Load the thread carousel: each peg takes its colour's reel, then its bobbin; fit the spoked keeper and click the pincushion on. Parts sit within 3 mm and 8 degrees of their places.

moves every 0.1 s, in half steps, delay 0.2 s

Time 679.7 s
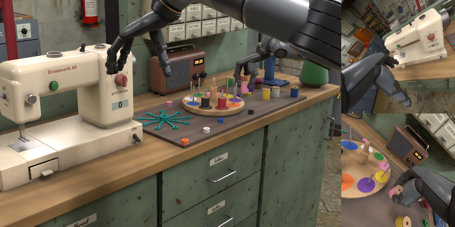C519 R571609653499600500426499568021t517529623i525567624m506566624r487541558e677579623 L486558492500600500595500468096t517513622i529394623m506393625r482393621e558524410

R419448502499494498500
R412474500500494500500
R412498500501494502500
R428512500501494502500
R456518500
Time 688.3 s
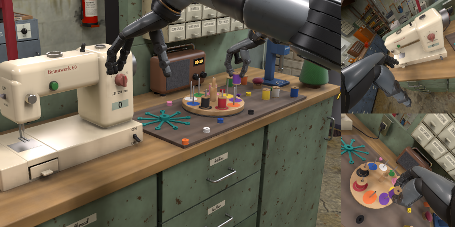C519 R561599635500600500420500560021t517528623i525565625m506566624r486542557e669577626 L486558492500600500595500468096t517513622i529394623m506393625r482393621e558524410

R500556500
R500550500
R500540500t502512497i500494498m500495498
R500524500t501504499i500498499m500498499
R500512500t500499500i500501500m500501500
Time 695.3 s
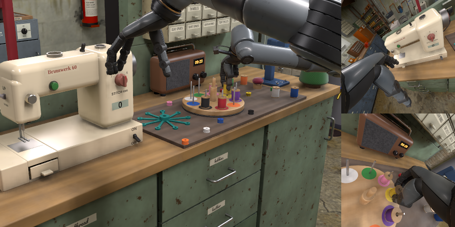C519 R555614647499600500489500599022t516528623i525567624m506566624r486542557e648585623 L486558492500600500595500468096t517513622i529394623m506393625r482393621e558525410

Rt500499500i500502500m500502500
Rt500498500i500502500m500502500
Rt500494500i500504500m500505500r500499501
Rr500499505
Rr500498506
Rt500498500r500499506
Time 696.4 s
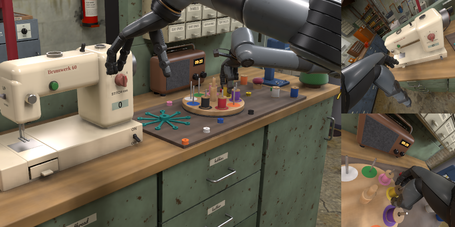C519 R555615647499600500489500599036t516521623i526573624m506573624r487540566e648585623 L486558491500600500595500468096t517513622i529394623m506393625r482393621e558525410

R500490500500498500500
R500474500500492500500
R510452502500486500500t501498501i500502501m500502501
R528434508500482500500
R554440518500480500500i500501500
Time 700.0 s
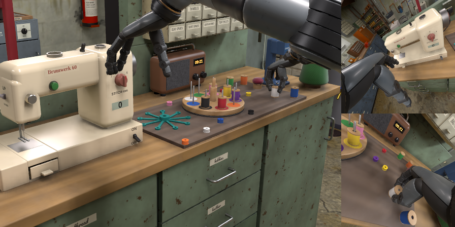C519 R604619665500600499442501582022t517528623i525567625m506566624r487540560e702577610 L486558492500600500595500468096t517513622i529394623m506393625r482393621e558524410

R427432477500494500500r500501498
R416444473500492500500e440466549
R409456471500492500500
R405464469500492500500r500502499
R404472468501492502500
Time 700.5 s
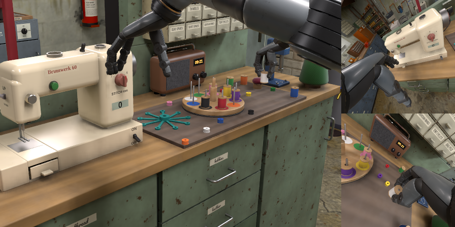C519 R587603659501600499437501578022t517528623i525567625m506566624r487541557e688569622 L486558491500600500595500469096t517513622i529394623m506393625r482393621e558525410

R402476469501494502500
R402480469500494503500
R401482467500492503500
R400486466498492501500
R398490467500492500500
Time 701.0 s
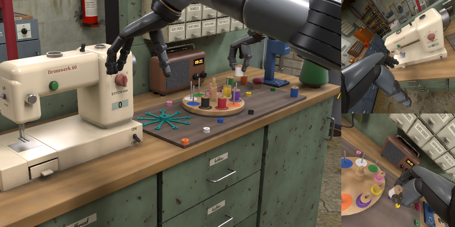C519 R561596651501600500432501574022t517528623i525567625m506566624r486543556e663571629 L486558492500600500595501468096t517513622i529394623m506393625r482393621e558525410

R398494467501492502500
R401498467501492502500
R407504468500492503500
R416510473500494503500
R441516481500494503500
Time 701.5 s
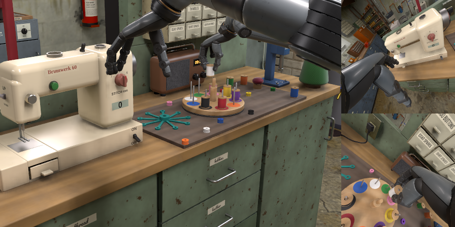C519 R533595641501600500427501568022t517528623i525567625m506566624r486543556e636573626 L486558491500600500595500468096t517513622i529394623m506393625r482393621e558525410

R468516490
R490512498501498502500
hold
R501500502
hold
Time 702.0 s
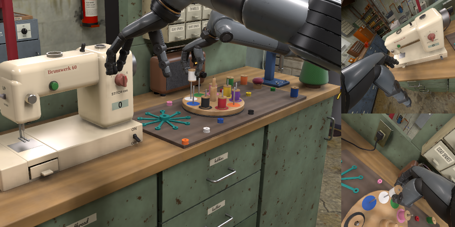C519 R522598638500600500424500565022t517528623i525567625m506566624r486543556e629574623 L486558491500600500595500468096t517513622i529394623m506393625r482393621e558525410

L500500500
R499500498 L502500499
R499500498
R497502500
R496504501
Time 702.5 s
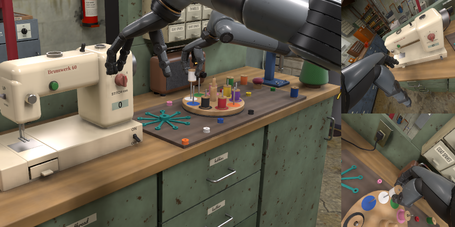C519 R522598638500600500424500565022t517528623i525567625m506566624r486543556e629574623 L486558491500600500595500468096t517513622i529394623m506393625r482393621e558524409

R497508500
R500516500
R500530500
R500542500
R500554500
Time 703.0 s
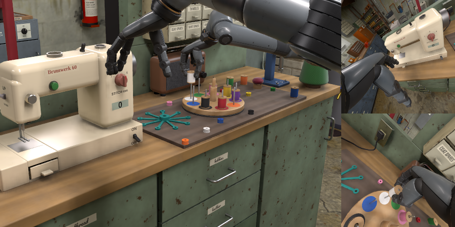C519 R521601638500600500424500565022t517528623i525567625m506566624r486543556e629576623 L486558491500600500595500468096t517513622i529394623m506393625r482393621e558524409

R500552500
R500544500
R502532499t501507498i500496499m500497499
R502518499t500501500i500500501m500499500
R500508500t500499500i500501500m500501500
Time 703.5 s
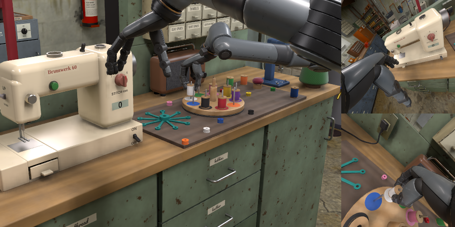C519 R521613638500600500424500565022t517528623i525567625m506566624r486543556e630581621 L486558491500600500595500468096t517513622i529394623m506393625r482393621e558524409

R500504500t500499500i500501500m500502500
Rt500498500i500502500m500502500
R500500500t500498500i500503500m500503500
Rt500495500i500505500m500505500r500499504
Rt500495500i500503500m500505500r500497506
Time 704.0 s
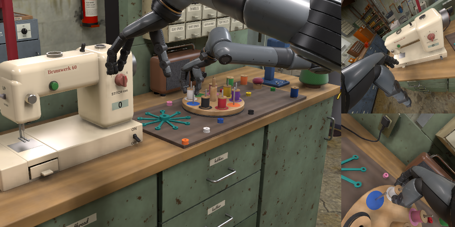C519 R521615638500600500424500565027t517526623i526570625m506568624r486543556e630581621 L486558491500600500595500468096t517513622i529394623m506393625r482393621e558524409

Rr500497507
Rr500499505
R501488502r500500504 L498500501
R503472503500502500500
R511452514500504500500t500498500i500502499m500502500r500500502e506476513
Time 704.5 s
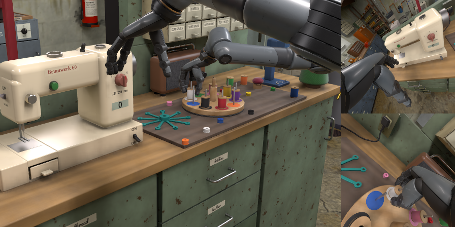C519 R521615638500600500424500565036t517521623i526573625m506574625r487540564e630581621 L486558491500600500595500468096t517513622i529394623m506393625r482393621e558525410

R525438534500504500500
R541440557500504500500i500501500m500501500 L503498500
R554460575500506500500
R560482586500506500500
R560496586500504500500
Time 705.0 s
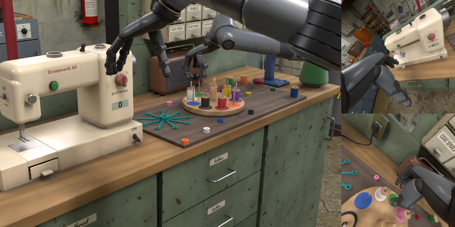C519 R528602647500600500427500568040t517519623i526575625m506575625r487540567e636575626 L486558491500600500595500468096t517513622i529394623m506393625r482393621e558525410

R560506586500504500500
R558510584500506500500e543486511 L500500497
R558514584500506500500
R560518586500506500500
R558524584
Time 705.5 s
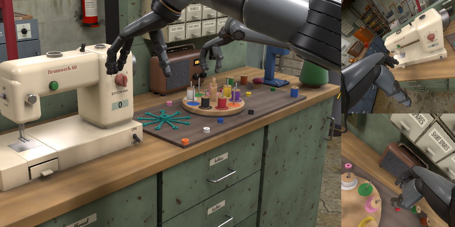C519 R543602670500600500430500572040t517519623i526575625m506575625r487540567e648572629 L486558491500600500595500468096t517513622i529394623m506393625r482393621e558525409

R558526584500504500500
R556528578500506500500
R552530573502506499500
R542528558502506499500
R526522538
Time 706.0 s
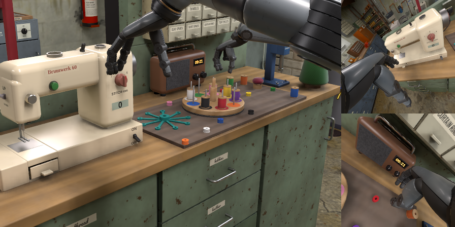C519 R559609693500600499433500575040t517519623i526575625m506575625r487540567e653571629 L486558491500600500595500468096t517513622i529394623m506393625r482393621e558525409

R512514518500502500500
hold
R500500500
hold
hold
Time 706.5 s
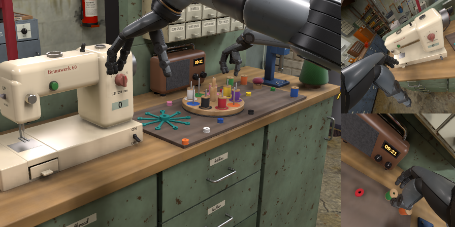C519 R564613700500600499435500576040t517519623i526575625m506575625r487540567e653572629 L486558491500600500595500468096t517513622i529394623m506393625r482393621e558525409

R500508500
R500522500
R501532502
R501532502i500499500
R501526502t500506500i499493500m500494500 L500500503
R500516500t500512500i499488500m500488500
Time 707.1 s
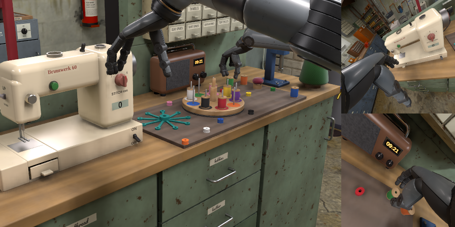C519 R564618700500600499435500576040t517519623i526575625m506575625r487540567e653574628 L486558491500600500595500468096t517513622i529394623m506393625r482393621e558525409

R500508500t500511500i499489500m500488500
Rt500503500m500495500 L500500497
Rt501503499i500498499m500499499
Rt502510497i500496498m500497498r500500498
R500502500t502517495i499493497m500494497r500500497
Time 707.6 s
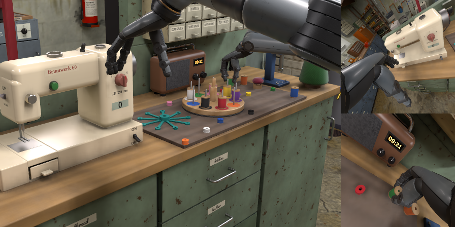C519 R564621700500600500435500576024t516525624i525565625m506566625r487540567e652575628 L486558491500600500595500468096t517513622i529394623m506393625r482393621e558525410

Ri499492497m500493497r500500497
Rt501516496i499490498m500492498r500500497
R497490497r500500497
R496476495t502516496m500492497r500500497
R486458480i499491497r500500497
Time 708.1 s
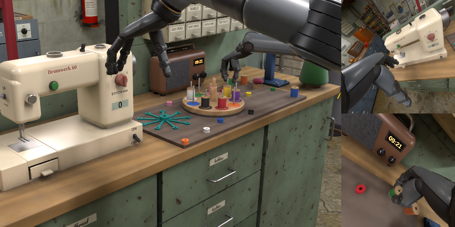C519 R564621700500600500435500576021t516527623i525565625m506565625r487540563e652575628 L486558491500600500595500468096t517513622i529394623m506393625r482393621e558525410

R470446457e504482505
R458444439m500493497r500501497e498484504
R450448430500496500500e490490503
R446456425500494500500e483496501
R445462423500492500500r500501499e479498499
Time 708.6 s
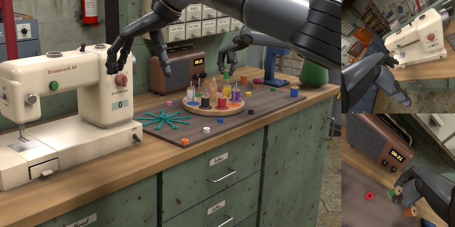C519 R557609690500600500435500576021t516527623i525564625m506565624r487541558e652571629 L486558491500600500595500468096t517513622i529394623m506393625r482393621e558525410

R445466423500490500500e473498499 L500498500
R445470423500490500500
R444472422500490500500
R444478419497490500500
R447482422497492500500
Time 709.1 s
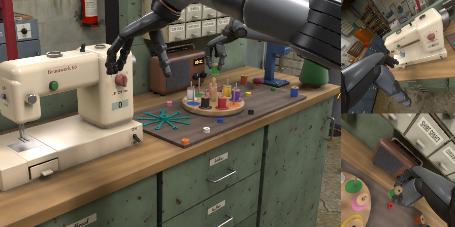C519 R542599669500600501429500571021t516527623i525564625m506565624r487542557e645571628 L486558491500600500595500468096t517513622i529394623m506393625r482393621e558524409

R448490427500490500500
R460500445500492500500 L501500502
R478508467500494500500
R490510485498496501500
hold
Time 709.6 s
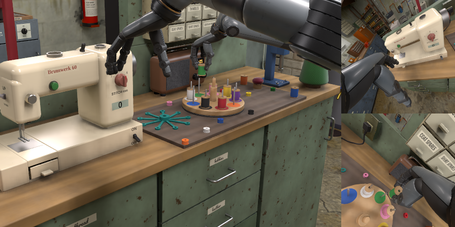C519 R530597651500600500424500565021t516527623i525564625m506565624r487542557e636573626 L486558491500600500595500468096t517513622i529394623m506393625r482393621e558524410

hold
hold
hold
R497500497 L499500498
R497502497
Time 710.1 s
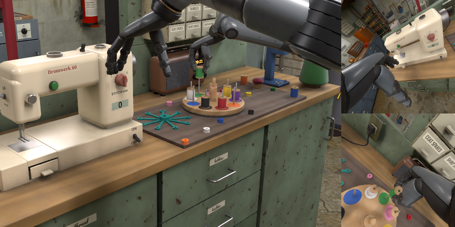C519 R529598649500600499423500564021t516527623i525564625m506565624r487542557e636573626 L486558492500600500595500468096t517513622i529394623m506393625r482393621e558524410

R499506498
R500512500
R500524500
R500536500
R500548500e506512498
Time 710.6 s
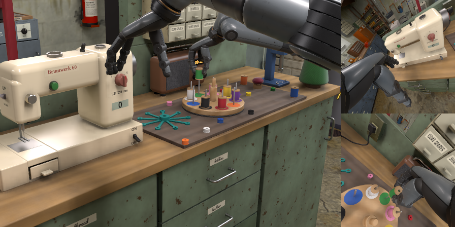C519 R528601649500600499423500564021t516527623i525564625m506565624r487542557e636574625 L486558491500600500595500468096t517513622i529394623m506393625r482393621e558524410

R500554500
R500548500
R500540497t503513497i500494498m500495498r500501500
R502526499t501504499i500498499m500498499
R500512500t500499500i500501500m500501500r500499500
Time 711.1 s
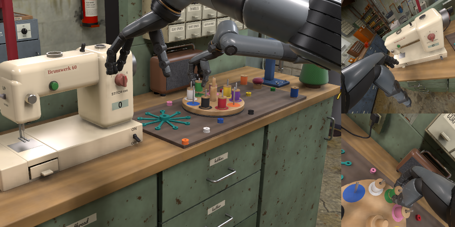C519 R528613649500600499423500564021t516527623i525564625m506565624r487542557e637579624 L486558491500600500595500468096t517513622i529394623m506393625r482393621e558525410

R500504500t500499500i500501500m500501500r500499500
Rt500498500i500501500m500502500
Rt500498500i500502500m500502500
R500500500t500494500i501507500m500506500r500500502
Rt500495500i501507500r500499505
Rt501497500m500504500r500498506
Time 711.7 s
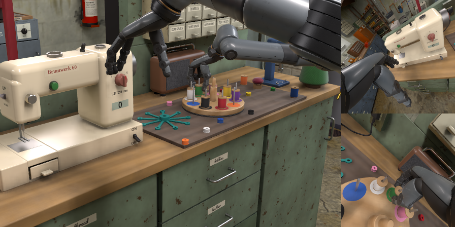C519 R528615649500600499423500564028t516524623i525567625m506568625r487542557e637579624 L486558491500600500595500468096t517513622i529394623m506393625r482393621e558525410

R500494500r500499506
R501476502502506499500r500500505
R508456509502510499500t500499500i500502500m500502500
R526436528500514500500
R544432547500518500500i500501500r500500501
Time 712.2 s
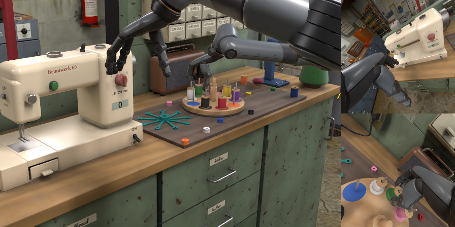C519 R529612649500600500425500566038t517520623i526574625m506574625r487540565e637578624 L486558491500600500595500468096t517513622i529394623m506393625r482393621e558525410

R559446566500518500500
R569466578500518500500e545474517
R573484583500518500500 L501500502
R573494583500518500500
R573502583500518500500
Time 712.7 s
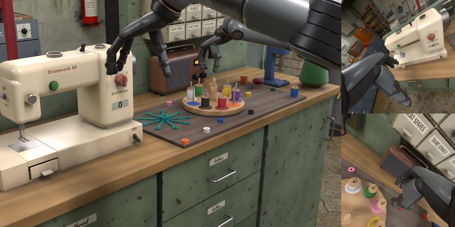C519 R542598666500600500436500577040t517519623i526575625m506575625r487540567e647571629 L486558491500600500595500468096t517513622i529394623m506393625r482393621e558525410

R571508581500518500500
R570514580500518500500
R571518581502518499500
R571524581502516499500
R570534577500510500500e524496501
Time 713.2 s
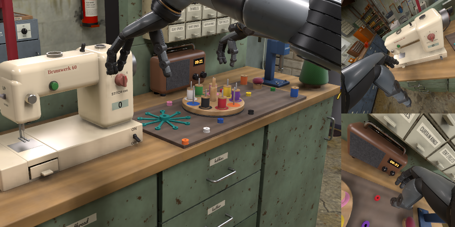C519 R562600688500600500450500587040t517519623i526575625m506575625r487540567e657570630 L486558492500600500595500468096t517513622i529394623m506393625r482393621e558525410

R565540573500506500500e524494498
R555542561e516500497
R534538539
R517530517
R505516506 L499500498
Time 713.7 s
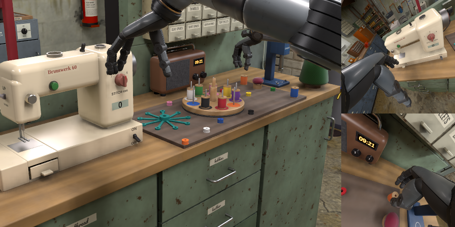C519 R579610707500600499457501590040t517519623i526575625m506575625r487540567e661570629 L486558492500600500595500468096t517513622i529394623m506393625r482393621e558525410

R500504500
hold
hold
R500514500
R497528500
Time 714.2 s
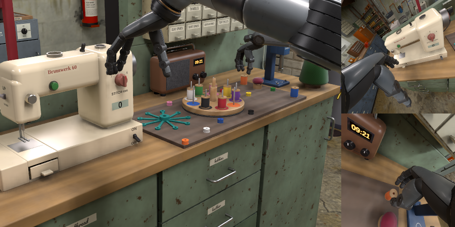C519 R580613708500600500457500590040t517519623i526575625m506575625r487540567e661570629 L486558491500600500595500468096t517513622i529394623m506393625r482393621e558525410

R499534498500498500500
R500530500t500502500i500497500m500497500
R503522500t500508500i499492500m500491500
R501512502t500511500i499488500m500488500
Rt500508500i499492500m500493500
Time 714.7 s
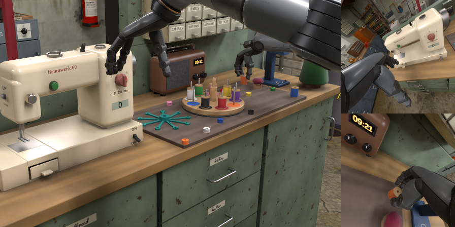C519 R579620708500600500456500590037t517520623i526573625m506573625r487540567e660573628 L486558491500600500595500468096t517513622i529394623m506393625r482393621e558525410

Rt500503499i500499499m500499499r500500499
R499502498t501509498i500497499m500498498r500500497
Rt502515496i500494498m500494497
Ri499493498r500500497
Rt502515496i499491498m500492498r500500497
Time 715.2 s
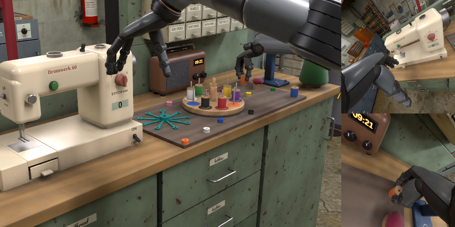C519 R579621708500600500456500590023t517527623i525567625m506567624r487540565e660573628 L486558491500600500595500468096t517513622i529394623m506393625r482393621e558525410

R499498498r500500497
R498486491500498500500r500500497
R495472481500494500500r500500497
R488460453500492500500
R482454427500490500500r500501498
